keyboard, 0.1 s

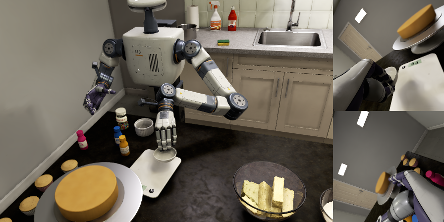R -315 526 988, 60 -10 -79, -77 19 -61, 96, tips 15 -12 123, 21 106 124, 4 106 125, -13 107 122, -28 104 102. L -69 656 809, -1 91 -42, 7 42 91, 0, tips 16 -42 123, 20 -55 126, 4 -52 124, -12 -55 120, -28 -50 109. Camera 749, -4 52 85, 100 8 0

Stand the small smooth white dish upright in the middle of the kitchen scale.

L> a13 f9 w5 i1 e3
